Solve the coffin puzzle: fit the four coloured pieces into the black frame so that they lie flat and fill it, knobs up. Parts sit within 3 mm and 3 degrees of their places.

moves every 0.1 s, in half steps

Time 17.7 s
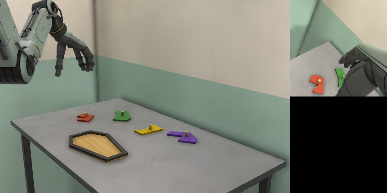C516 R426566578500600500557500582115t519487648i527625649m505626650r484626645e413542471

hold
Rm500498500
Ri497500500m500477498r500488501
Ri495500500m501448482r500451492
Ri493500499m502436455r502430465
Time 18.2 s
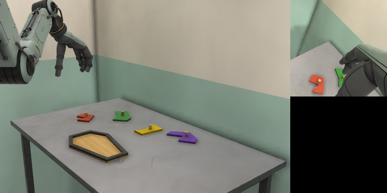C516 R426566578500600500557500582098t519487648i523624649m506585639r483591643e413542471

Rm502454450r503441438
Rm502481465r504473445
hold
Rm500498492r500500491
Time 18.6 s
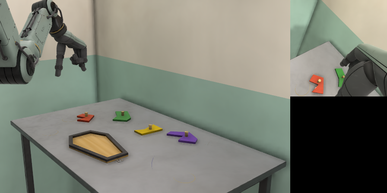C516 R426566578500600500557500582081t520487647i520621650m508553595r487548581e413542471

Ri500501500m500499494
R502508504500496500500t500503501i500497500m500500496
R505522509500490500500t500507501i500494500
R511540515500482500500t500510501i500491500
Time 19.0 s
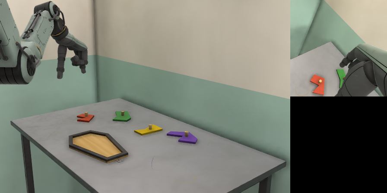C516 R427569580500600500552500585073t520492649i520615650m508552590r487548580e413542471

R515552520500474500500t500511500i500490500
R516564524500468500500t500510500i500490500
R517570527502466501500t500510500i500490500
R518572528502466501500t500510500i500490500
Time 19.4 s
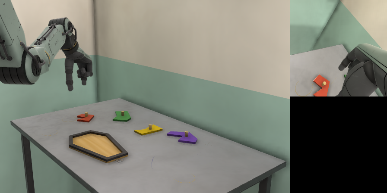C516 R430584585500600499530501595053t520505649i520603650m508553590r487548580e417542471

R518572528503464500500t500511500i500489500
R518570528503466500500t500511500i500489500
R518566525502468501500t500510500i500489500
R515554523503472500500t500510500i500489500
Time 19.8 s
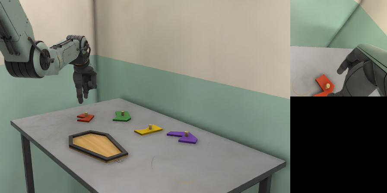C516 R434598591500600499506501600033t520518649i520589650m508553590r487548580e422538476

R510542516503480500500t500510500i500495500
R505524509502488501500t500510500i500495500
Rt500499500
R502500501t500506499i501488498m500500498r500500498
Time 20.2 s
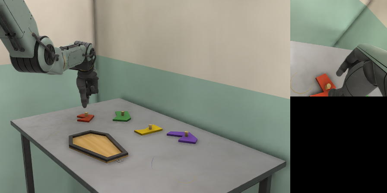C516 R435603593500600499498501600023t520526649i520583650m508553590r487548580e425535479

Rt500501500i500498500m500500499r499500500
Rt500505500m500500501r500500501
Rt500504500i500498500m500500501r500500501
R500506500t501514497i502487497m500500497r500501497
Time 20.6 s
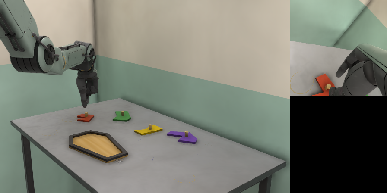C516 R435603593500600500498500600014t520532649i521578650m508552589r487548580e425535479

R500518500t500501500i500499500m499500500r500501500e500518497
R500526500i499506501m500500501r500500501e500532497
R500526497e500530497
R500512500e500514497
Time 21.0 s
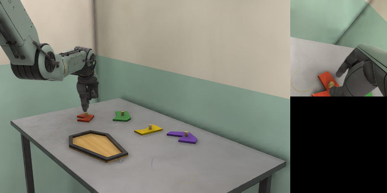C516 R435608593500600500498500600015t520532649i520580650m508553590r487549580e425540479

R500502500
hold
hold
hold
R500514500t500504500i500497500
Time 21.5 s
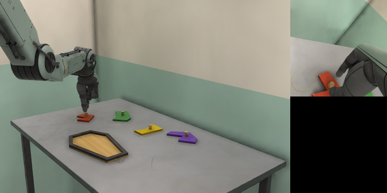C516 R435608593500600500498500600015t520532649i520580650m508553590r486549580e425541479

R500528500501498498500t500506500i500495500
R500530500
R500524500t500504500i501495500
R500516500t500504500i501495500
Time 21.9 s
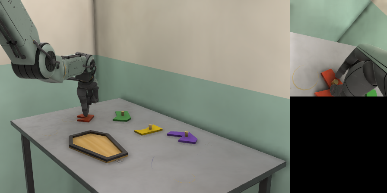C516 R435614593501600500497500600007t520538649i521575650m508553590r487549580e425540480

R500508500t500504500i501495500
Rt499504500i500495500
Rt499504500i500495500
Rt500501500i500499500
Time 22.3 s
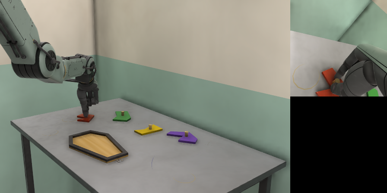C516 R435615593501600500497500600001t519541649i521570651m508553590r487549580e425540480

Rt501505498i501495498m500500499r500500499
Rt501509497i501492497m500499496r500500496
Rt501510497i501490497
R500492500m500500496r500500496
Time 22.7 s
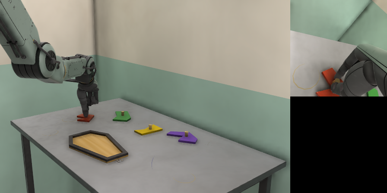C516 R435615593501600500497500600000t519542648i521569650m508552586r487549576e425540480

R500480497500502500500t501510497m500500496r500500497
R505462488500508500500m500500496r500500497
R509450476500514500500m500500496r500501497
R514454465500522500500
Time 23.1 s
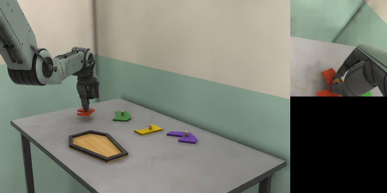C516 R436606590501600501505499600000t520542648i521569650m508552581r486549572e424543475

R517468454499530502500m500500496r500501497
R520484449499536502500
R522496446500538500500m500500497r500501497
R522502443498538499500m500501498
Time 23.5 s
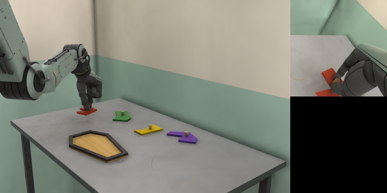C516 R440603580500600501528499596000t519542648i521569650m508552578r486550570e421550464

R522502443498538499500
R522500443498538499500m500501499r500501499
R522502443499538502500
R522502443499538502500
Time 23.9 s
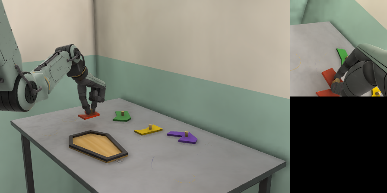C516 R446603565499600501557499582000t519542648i521569650m508554576r486551568e419555454

R522502443498538499500
R522500443498538499500
R522502443498538499500
R523502444497538500500
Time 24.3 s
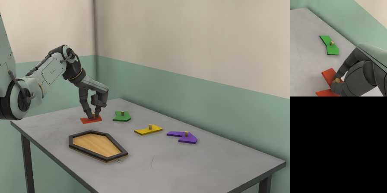C516 R450603553500600501578499562000t519542648i521569650m508554576r486551568e417558446

R523502444497538500500
R522502443498540499500
R522502443498540499500
R522502443497538500500
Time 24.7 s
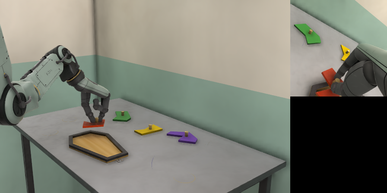C516 R455603540500600501593500537000t519542648i521569650m508554576r486551568e416559441

R523500444497538500500
R523500444498538499500
R522502443498538499500
R522502443499538502500
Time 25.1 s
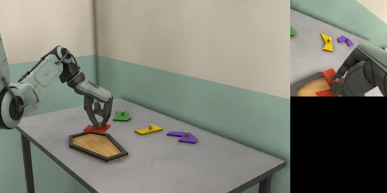C516 R460603528500600501600500509000t519542648i521569650m508554576r486551568e416560437

R523502444499538502500
R523502444497538500500i502490497
R522500443498538499500
R522500443498538499500
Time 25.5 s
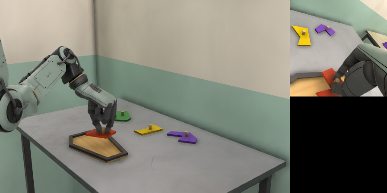C516 R465603515500600501598500480000t519542648i522569650m508554576r486551568e416560434

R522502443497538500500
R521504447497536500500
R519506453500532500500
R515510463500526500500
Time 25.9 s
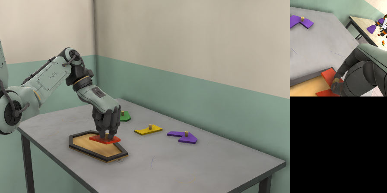C516 R470604504500600501590501456000t519542648i522569650m508554576r486551568e417561432

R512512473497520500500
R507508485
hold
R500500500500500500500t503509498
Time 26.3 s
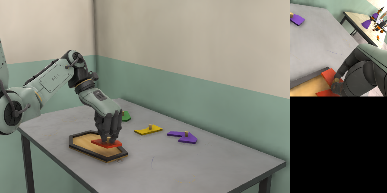C516 R471605501500600500587500450000t519542648i522569650m508554576r486551568e417561432

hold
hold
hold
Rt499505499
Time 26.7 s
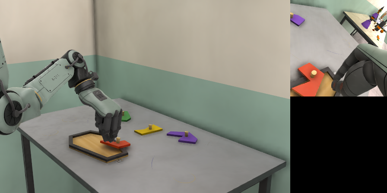C516 R471605502500600500587500450000t521547647i523563649m508554576r486551568e417561432

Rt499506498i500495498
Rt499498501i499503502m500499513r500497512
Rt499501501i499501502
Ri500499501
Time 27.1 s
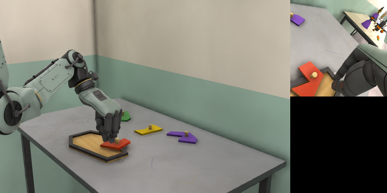C516 R471605502500600500587500450000t520547648i522565651m508552588r487548578e417561432

Rt500503501i501497500
Rt500502499i501496499
Rt500506498i501492498m500500498r500500498
R505500512500496500500t500504498i500494498
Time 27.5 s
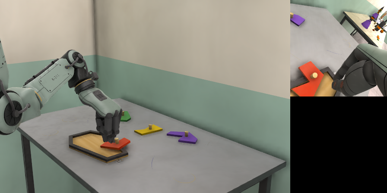C516 R471605502500600500587500450000t519548649i522563651m508553588r486549579e417561432

R516498537500486500500t500496500i499504500m500500499r500500499
R523498553500480500500t500487500i498513501m500500502r500500501
R525498557500480500500t500485500i497519501r500500502
R518500544500484500500t500488500i498518500
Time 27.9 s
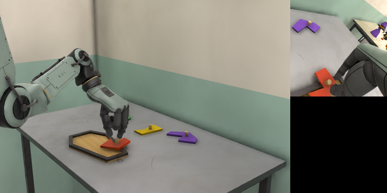C516 R476605513500600500593500462010t519534649i521575651m508553589r486548579e419559438

R509498521i499509499
R500500503501498498500
hold
hold
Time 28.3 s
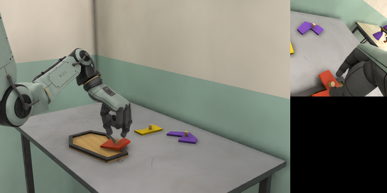C516 R476605514500600500594500465017t519531649i520581650m508553589r486548580e420559440

R500514500t500506500i500495500
R498528499i501494500
R500530497t500506500i501493500
R500524497t500505500i501493500
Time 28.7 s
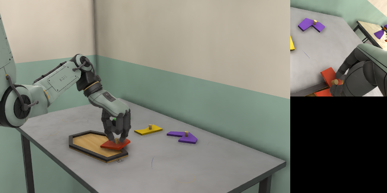C516 R476610514500600500593500465007t519537649i521574651m508553589r486548580e420559439

R500514500t500504500i501494500
R500506500t500504500i501494500
R500504500t500505500i501494500
Rt500500499i501493500
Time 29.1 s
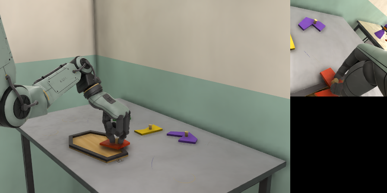C516 R476611514501600500593500464001t519540649i522569651m508553589r486548580e420559439

Rt500503499i500496499
Rt501507498i501493497m500500498r500500498
Rt501513497i501491496m500499496r500500496
R498500499t501515496i501493496
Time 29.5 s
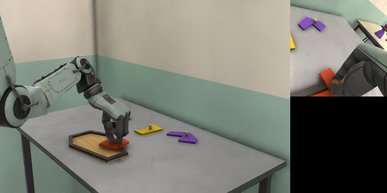C516 R476612514500600500593500464001t519538649i522564651m508552588r486549578e420559439

R498494499t501514496m500500496r500500496
R498482496t502511497i501494497m500500496r500500497
R491464477500512500500t502505499i501494498m500500496r500500497
R482454453500524500500t501504499i501495498m500500496r500501497
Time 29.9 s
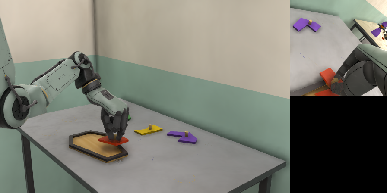C516 R475606510500600500591500459000t520541649i522568651m508552582r487549573e419560438

R478476442500528500500i501494498
R479502444500528500500t501506499i501493498m500501498r500501498
R487510466499518502500t501507498m500501498r500501498
R496504489t501508498i501491497m500501498r500501498
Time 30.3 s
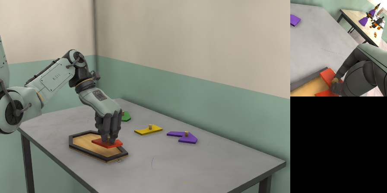C516 R471605501500600501584500445000t520541649i522568651m508553579r486550570e417561433

Rt501507498i501492497m500501497r500501498
Rt501504499i501495498m500500499
R500502500m500500501r500500501
R498508499503500497500m500499503
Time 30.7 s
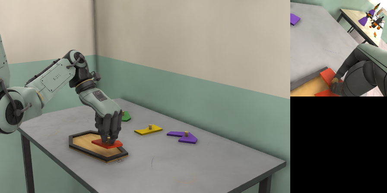C516 R471606501500600501583500445000t520541649i522568650m508554578r486551569e418561433

R495516496506500492500r500499502
R495520496506500492500
R496520499505500494500
R498520499504500495500
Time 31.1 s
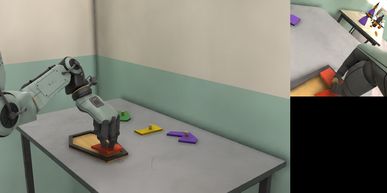C516 R470610500505600505583498445000t520541649i522568650m508553580r486550571e416561429

R498520499
R501518498
R501514496
R501508496
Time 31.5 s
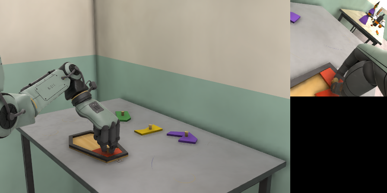C516 R470614500506600505583498445000t520541649i522568650m508553580r486550571e416561428

R501504498
Rt500505498i501493498
Rt500506498i501492498
Rt500505498i501494498m500500499r500501499
Rt500502500i500498500r500500499
R500506500t500500501i500501500m500500501r500499500
R500504500t500499500i500502500m500500501r500499501
R498504499
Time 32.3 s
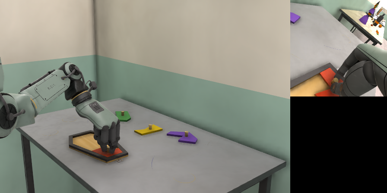C516 R471614500506600506583498445001t520541649i522569651m508553580r486549571e416561428

R498502499t500498500i500501500
R500498500t500496500i499504500
R500494500t500492500i499510499m500500502r500500502
R502486504t500489500i498512499m500501504r500499505
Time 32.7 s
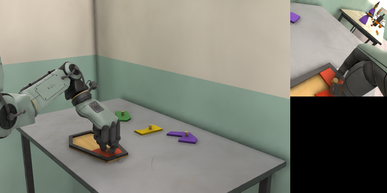C516 R470613500506600505583498445007t520537649i521573650m508553581r486549571e416561428

R511470517498498499500t500494500i499508500m499501504r500499506
R522460536497496500500t500498500m499501504r500499506
R533472557497494503500t500501500
R543490573497492503500m500500503r500500502
